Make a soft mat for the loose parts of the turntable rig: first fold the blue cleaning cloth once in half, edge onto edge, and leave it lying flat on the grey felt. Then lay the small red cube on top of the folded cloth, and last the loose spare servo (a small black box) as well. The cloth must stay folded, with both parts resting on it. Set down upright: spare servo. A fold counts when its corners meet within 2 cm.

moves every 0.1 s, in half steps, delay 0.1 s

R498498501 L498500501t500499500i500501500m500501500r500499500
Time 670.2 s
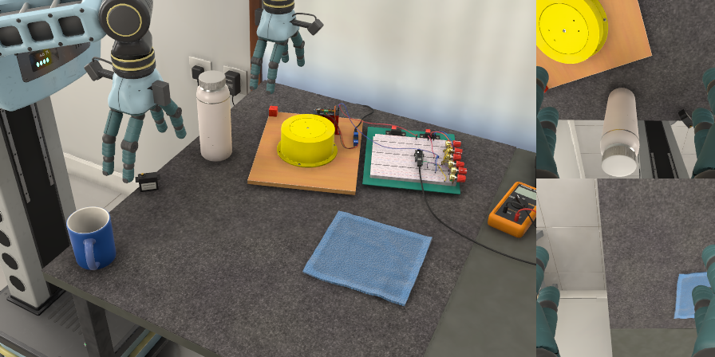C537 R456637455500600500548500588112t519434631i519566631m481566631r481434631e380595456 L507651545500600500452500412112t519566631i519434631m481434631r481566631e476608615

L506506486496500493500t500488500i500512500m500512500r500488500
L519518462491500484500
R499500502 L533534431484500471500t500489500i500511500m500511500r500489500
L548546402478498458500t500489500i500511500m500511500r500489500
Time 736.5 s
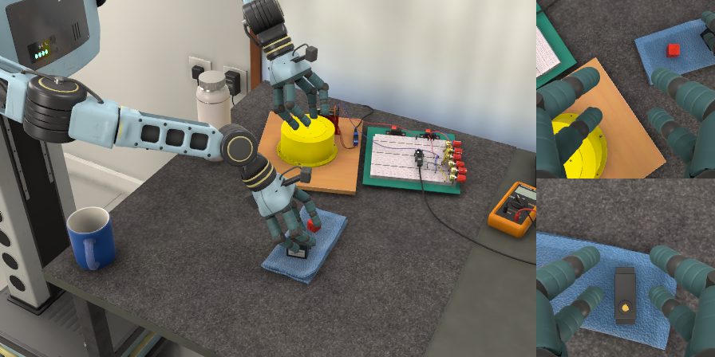C537 R519696478557581486476500403037t519473631i519526631m481528631r481473631e413630477 L522670532542581459430500428038t519527631i519473631m481472631r481527631e478616628

R445386511
R437398513e455424442
R441416512
R457442510
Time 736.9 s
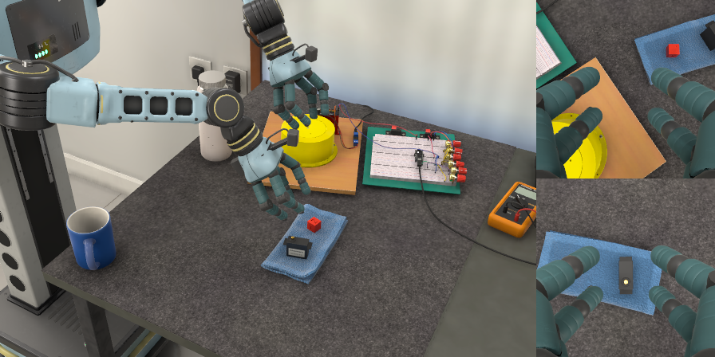C537 R511678480558580486476500403038t519473631i519527631m481528631r481472631e406617466 L522669532542581459430500428038t519527631i519473631m481472631r481527631e478616628

R474468505
hold
hold
hold
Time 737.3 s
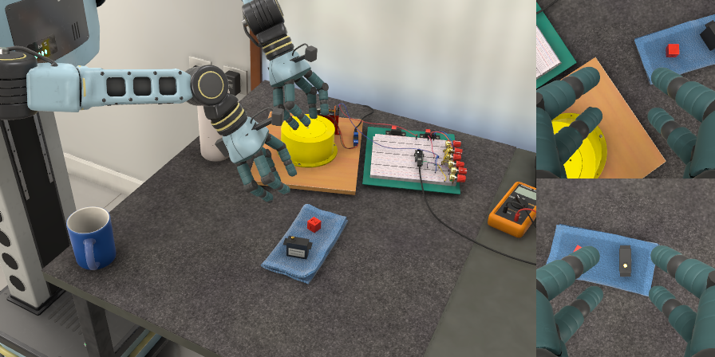C537 R507673481557581486476500403038t519473631i519527631m481528631r481472631e404614464 L522670532542581460430500428038t519527631i519473631m481472631r481527631e478616628

hold
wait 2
R501500502
hold
hold
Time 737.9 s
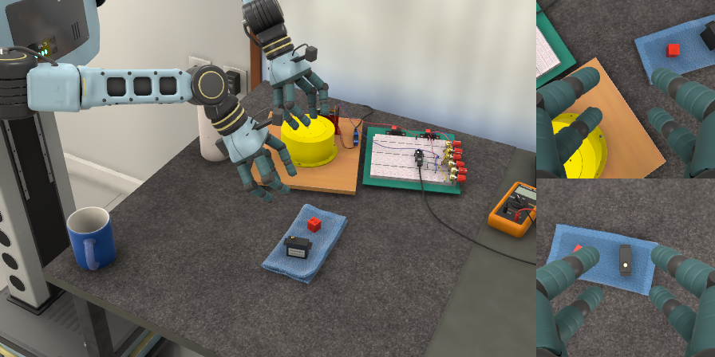C537 R507673482557581486476500403038t519473631i519527631m481528631r481472631e404614465 L522670532542581460430500428038t519527631i519473631m481472631r481527631e478616628

hold
hold
hold
hold
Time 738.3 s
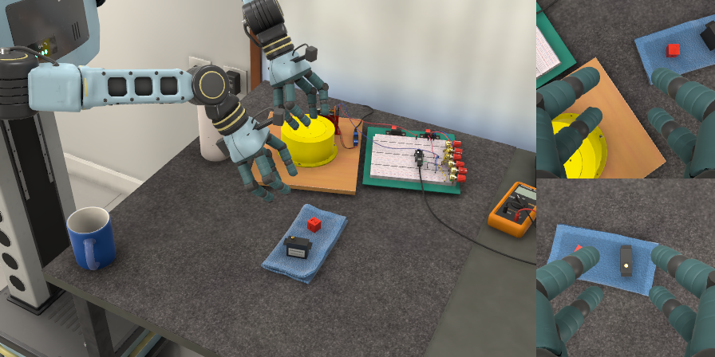C537 R507673482557581486476500403038t519473631i519527631m481528631r481472631e404614465 L522670532542581460430500428038t519527631i519473631m481472631r481527631e478616628

hold
hold
hold
hold
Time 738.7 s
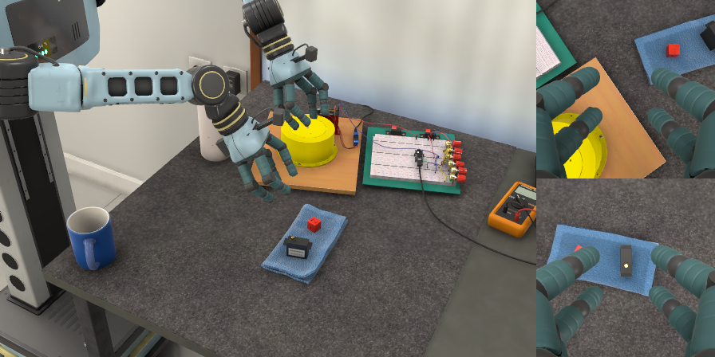C537 R507673482557581486476500403038t519473631i519527631m481528631r481472631e404614465 L522670532542581460430500428038t519527631i519473631m481472631r481527631e478616628

done
